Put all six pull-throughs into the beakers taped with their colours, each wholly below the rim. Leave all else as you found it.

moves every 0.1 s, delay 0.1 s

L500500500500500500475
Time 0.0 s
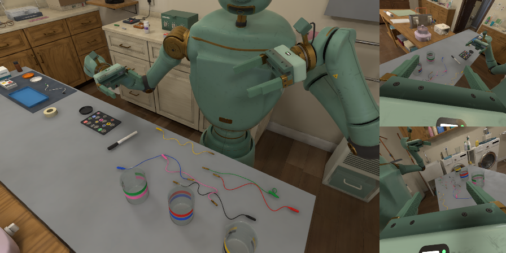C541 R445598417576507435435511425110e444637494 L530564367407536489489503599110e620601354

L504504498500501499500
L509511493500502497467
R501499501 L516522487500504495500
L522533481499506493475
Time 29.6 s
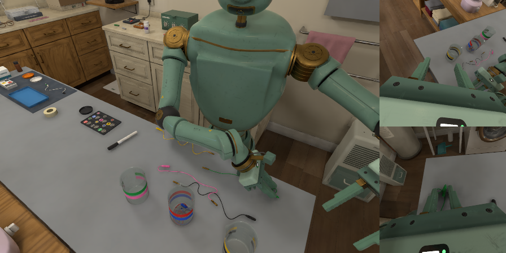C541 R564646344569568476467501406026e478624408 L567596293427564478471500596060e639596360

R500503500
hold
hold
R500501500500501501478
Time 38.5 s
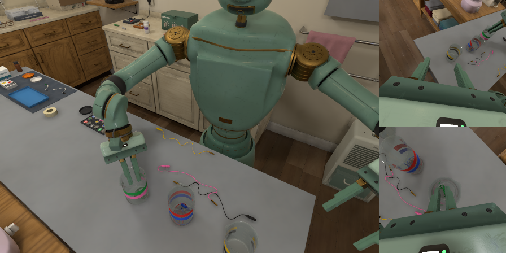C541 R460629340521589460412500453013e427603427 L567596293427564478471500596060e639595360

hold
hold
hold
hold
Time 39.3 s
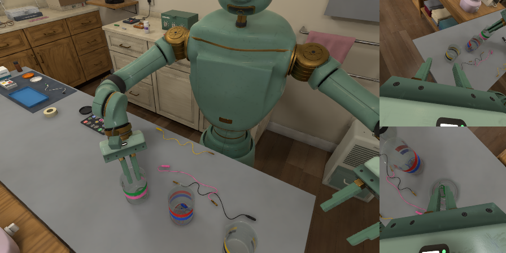C541 R460627340521589460412500453013e427603426 L565597295427564478472500596042e639596360

R498470505 L469504528500504499492
R493471511498500499500e493491506 L465506530500504499500
R487474519495500498532 L465508531500504499500
R479478528493500496500 L465510531500505499500
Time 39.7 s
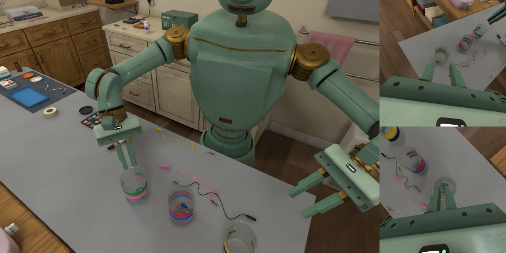C541 R458615344522588458412500453013e424597427 L551599307427566482477500597034e637599360

R474480536491500495540 L465511531500505499500
R471481539490500495515 L465513531501504499500e482514496
R471481540489500494500 L466514531501504499500
R471481540489500494500 L466516530500505500500
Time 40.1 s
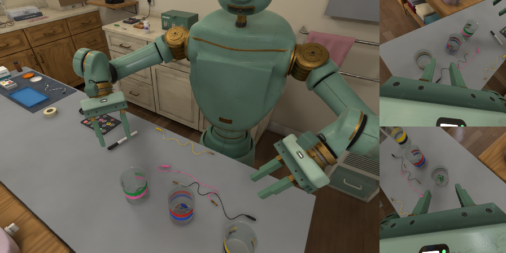C541 R446606359528579446411500454060e415599446 L535605320427567488483500599034e630604358

R471481540490500495500 L465517530500505500500
R475484535491500495500 L466519530500504499500
R480487528493500496500 L466521531500504499500
R486490520495500497500e501496528 L466522530500504499500
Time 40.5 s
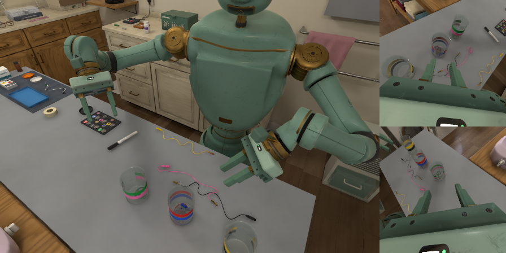C541 R435599375533568435411500454060e411598471 L519613333427568492490500599034e621609357

R491493513497499498500 L465523530500504499500
R495497507 L466523530500504499500e471517505
R498499502499500500500 L466523530500504500500
L466523530500504500500
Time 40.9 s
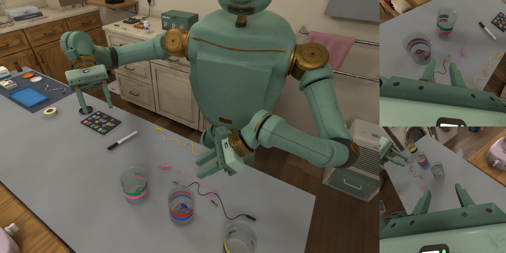C541 R431596379535564432411500454060e412597479 L503624346428569497496500600034e609616358

L466523530500504499500
L466524530500505499500
R501500501 L466523529500504499500
L471520525500503500500
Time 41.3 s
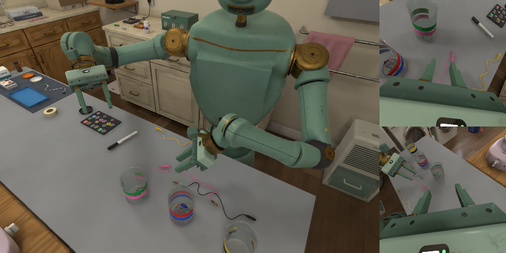C541 R431596379535564432411500454060e412597480 L488635359429570502503500600034e596622361

L477516521500503500500
L484512515
L489508509500501500500
L495504505
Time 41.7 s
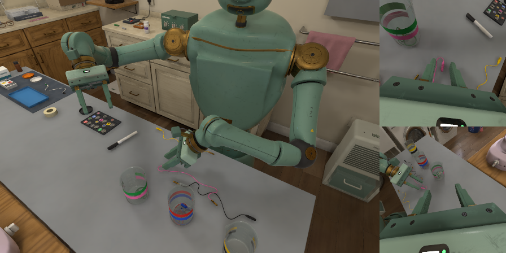C541 R431596379535564432411500454060e412597480 L478641367429570505507500600034e586625365

hold
hold
hold
L500501500499500500481
L500503501
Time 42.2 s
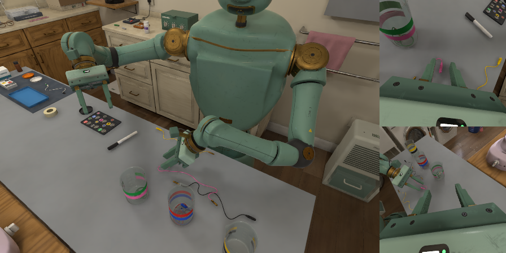C541 R431596379535564432411500454060e412597480 L477642368429570505507500600034e585626365

L500504501
L500505500
L500506500
L500507501
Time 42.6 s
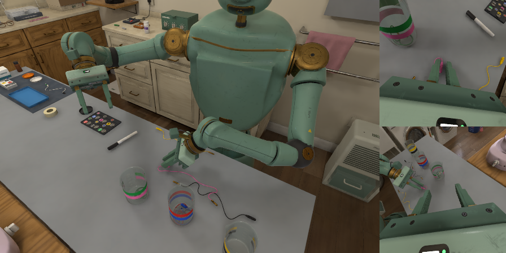C541 R431596379535564432411500454060e412597480 L477644368429571505507501600015e585626366

L500505501
L500502501500500500497
hold
L501500500500500500488
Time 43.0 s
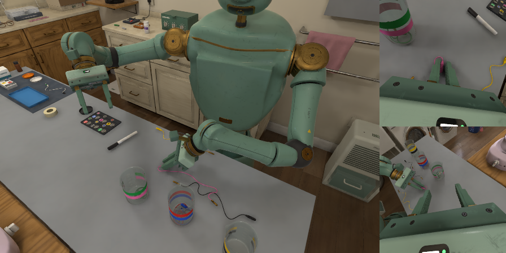C541 R431596379535564432411500454060e412597480 L477646368429571505507500600012e585627367

hold
L500499500
hold
hold
hold
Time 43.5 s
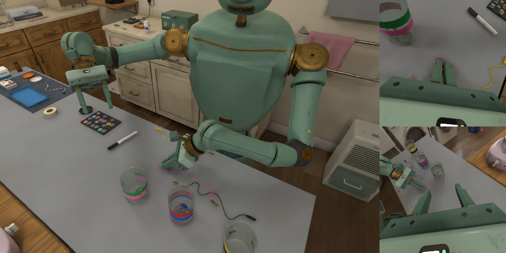C541 R431596379535564432411500454060e412597480 L477646368429571505507500600006e585627367

L501493501
L501485500
L505475496e500491492
L511467492
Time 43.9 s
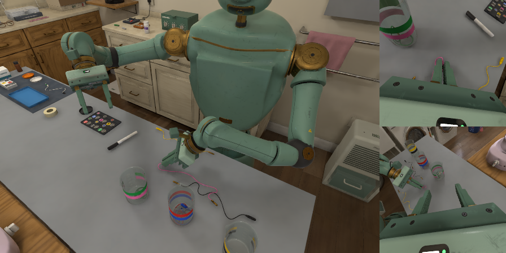C541 R431596379535564432411500454060e412597480 L477642368429571505507500600006e585626366

L519464487
L524463481
L527463479500499500500
L528464479500498500500
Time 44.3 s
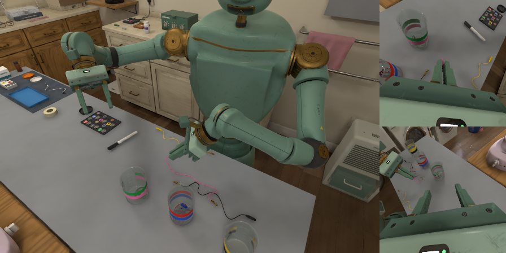C541 R431596379535564432411500454060e412597480 L486626361429570504507501600006e589619359

L527464479500498500500
L527463479500498500500
L528463479501497499500e517480491
L528463479501496500500
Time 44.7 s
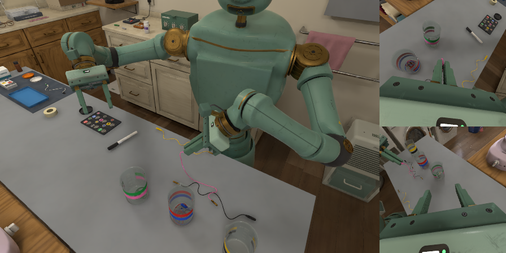C541 R431596379535564432411500454060e412597480 L498610352429570502503501600006e598609353

L527463479501496500500
L527464479502496500500
L527464479502495500500
L527463479502495500500
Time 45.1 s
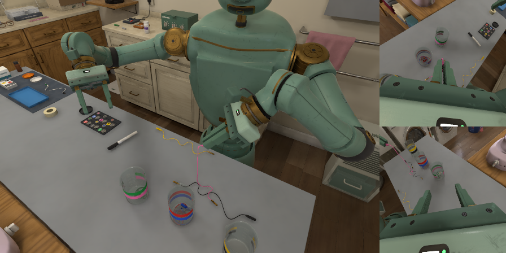C541 R431596379535564432411500454060e412597480 L510594343429570499496498600006e606600350

L523463483503494500500
L518463486503494500500
L512463491503494501500
L507463495503494501500e495478496
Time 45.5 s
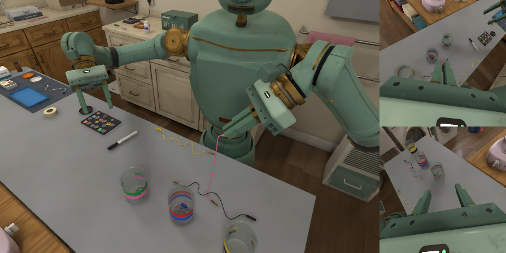C541 R431596379535564432411500454060e412597480 L520577336428570496488494599006e611589348

L499462498503494500500e487475496
L490461501503494500500
L484461504503494501500
L481462504503494501500
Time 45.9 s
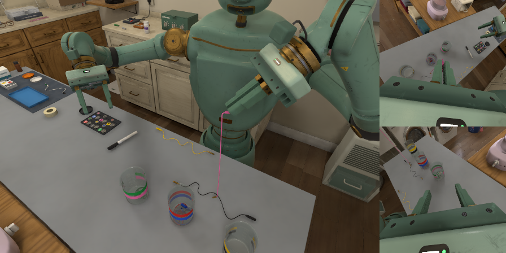C541 R431596379535564432411500454060e412597480 L518560335429570493479488597006e606577347

L479464504503493501500
L476466504503493502500
L472468504503494502500
L468471505503494501500
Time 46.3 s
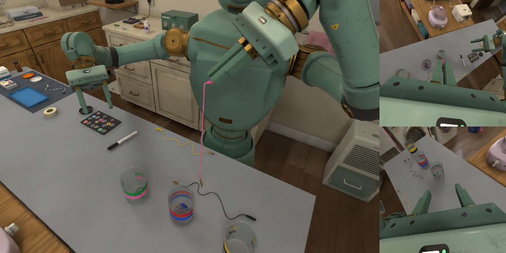C541 R432596379535564432411500454060e412597480 L508545336428569490470482594006e595563348

L463477506502494502500
L460483507502494502500e462483513
L459491507503494502500
L459497506503493502500
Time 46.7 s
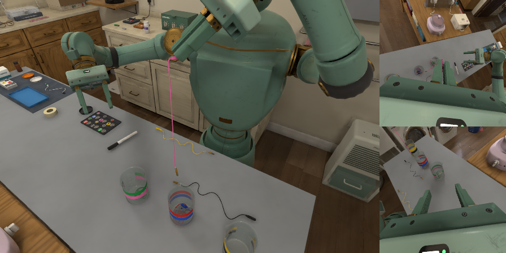C541 R431596379535564432411500454060e412597480 L491536339429569487462477590006e580553353

L462499505502494502500
L466499505502494502500
L470500505503494502500
L474500504503495502500
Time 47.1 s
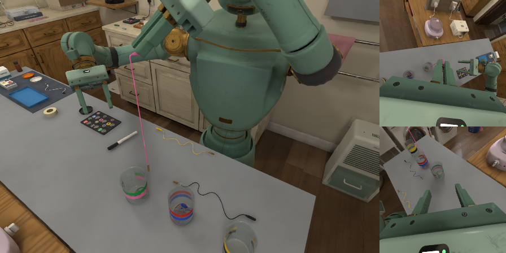C541 R431596379535564432411500454060e412597480 L475535341429568483454473585006e566549359

L478500503502496502500
L481500503502496502500
L484499503502497501500
L487499502501498501500
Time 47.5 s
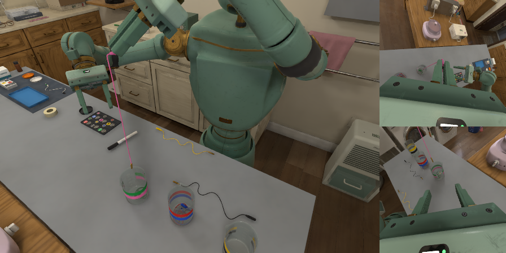C541 R431596379535564432411500454060e412597480 L465536342428567482449468580006e558547365

L493499501
hold
hold
hold
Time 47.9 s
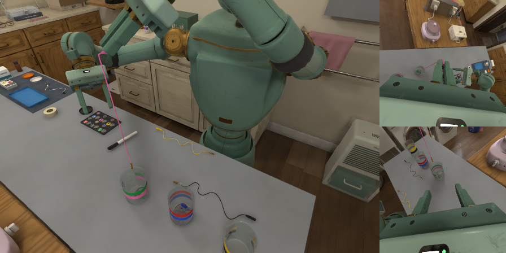C541 R431596379535564432411500454060e412597480 L462536342428567481449468580006e555545368

hold
hold
L501500501
hold
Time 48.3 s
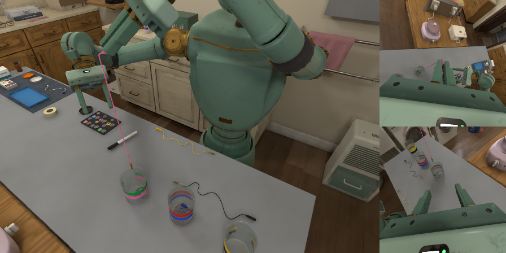C541 R431596379535564432411500454060e412597480 L462536342428567481449468580006e555546368

hold
hold
hold
hold
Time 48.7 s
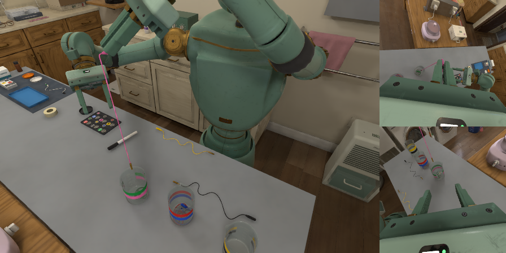C541 R431596379535564432411500454060e412597480 L463536342428567481449468580006e555546368

hold
hold
L501510501499501498500
L501522501498502497500
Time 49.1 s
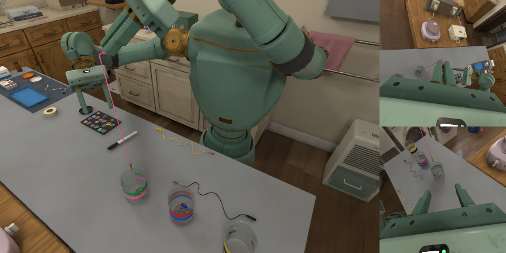C541 R431596379535564432411500454060e412597480 L463536342428567481449468580006e555546368

L501531500498503496500
R500499500 L501536499498504495500
L500543500497505494500
L500549500496506493500
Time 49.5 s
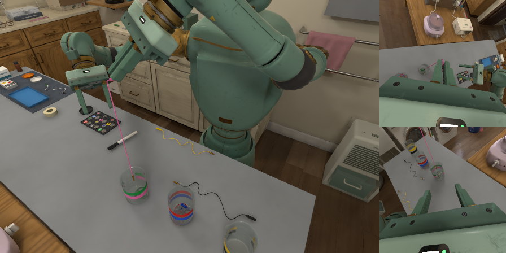C541 R431596379535564432411500454060e412597480 L463551342432571482451474583006e557554363

L498551500497506493500
L497552500497506493500
L496552499497506493500
L496551499497506493500
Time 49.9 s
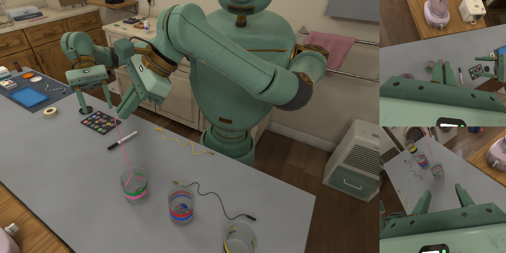C541 R431596379535564432411500454060e412597480 L461574342439577484457484589006e558565359

L496551499497506493500
L497551499497507493500
L497551498497507493500
L496551498497506493500
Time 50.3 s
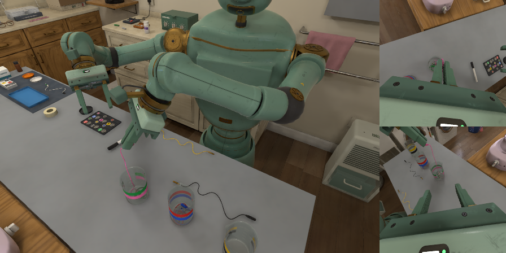C541 R431596379535564432411500454060e412597480 L459598341446583486465492593006e557575359

L497549500497506494500e493523506
L499546501498506494500e495521506
L500539500499504495500e496512504
L500532500499502496500e497508504
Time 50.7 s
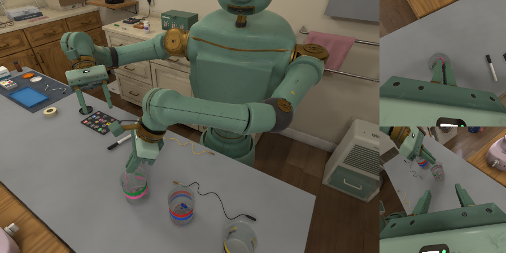C541 R431596379535564432411500454060e412597480 L458619340453588488473499596006e554585361

L501524500500501497500
L501517500500501498510
L501509500500500499507
hold
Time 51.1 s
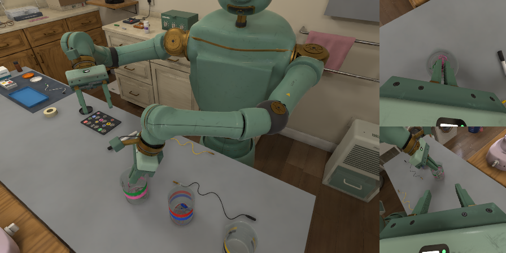C541 R431596379535564432411500454060e412597480 L458629340457589489475500597016e552588363

hold
hold
hold
hold
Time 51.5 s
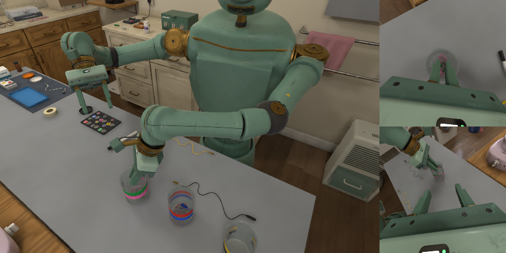C541 R431596379535564432411500454060e412597480 L458629340457589489474500597013e552588363

hold
hold
hold
L501492501
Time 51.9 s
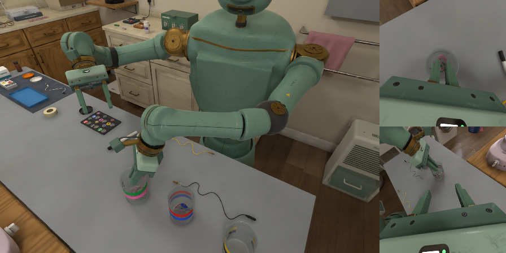C541 R431596379535564432411500454060e412597480 L458629340457589489474500597013e552588363

L502483501
L503475501
L504471503
L504477511500503501500
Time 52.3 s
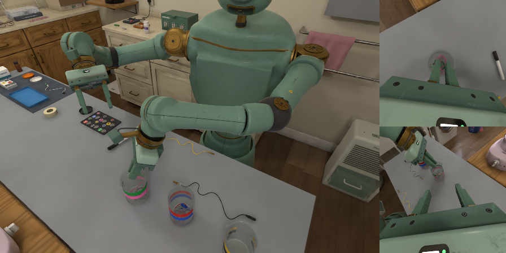C541 R431596379535564432411500454060e412597480 L459621341456589488474500597013e553585362

L504486520500506503514
L504496532501510504500
L504504542501513505521
L504508547501514505500
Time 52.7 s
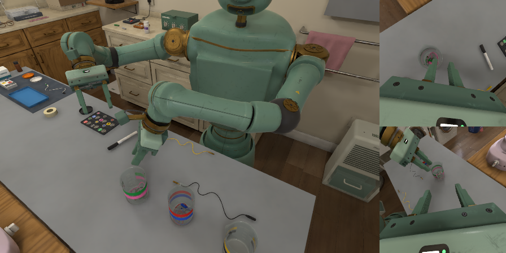C541 R431596379535564432411500454060e412597480 L460616352451587494486499599034e557584359

L504511548501514506500e509524499
L504513547502515506500e508527501
L504515547502515505500e506525503
L504517547501514505500
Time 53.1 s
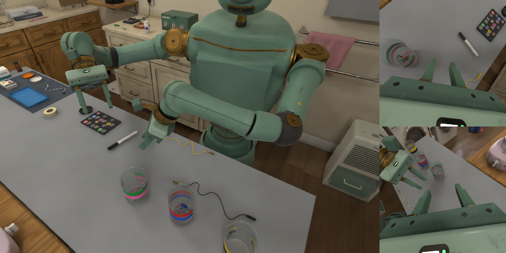C541 R431596379535564432411500454060e412597480 L462622372444582507507497600034e562594358

L505519548501514506500
L505520547502514506500
L505521546502515506500
L504521547501515506500
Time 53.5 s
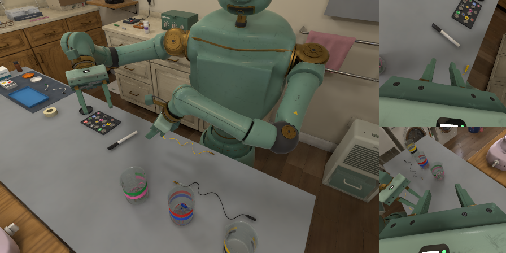C541 R431596379535564432411500454060e412597480 L463630393440577520529498596034e563604361

L504520546501514505500
L504518540501512505500
L503515532501510504500
L503511523501507503500
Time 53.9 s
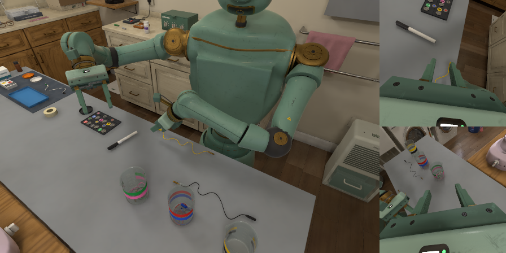C541 R431596379535564432411500454060e412597480 L465639412439572533547500588034e563614366

L502507515501504502500
L501503507
L501500502500501500500
Le500503502
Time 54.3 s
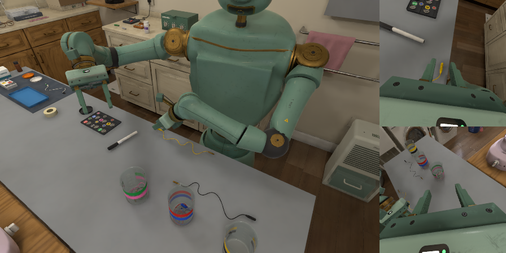C541 R431596379535564432411500454060e412597480 L465642417439570537552500585034e563617368

L500500500
hold
hold
hold
L500505501500500500496
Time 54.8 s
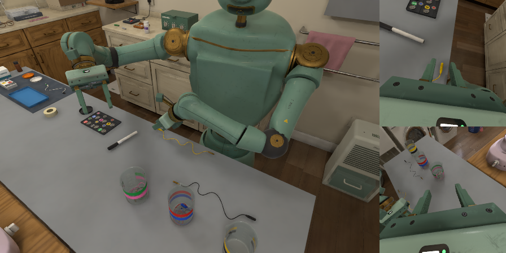C541 R431596379535564432411500454060e412597480 L465642417439571537552500585034e563618369

L499510501500500500492
L499510501
L500507500500500500488
L500504500
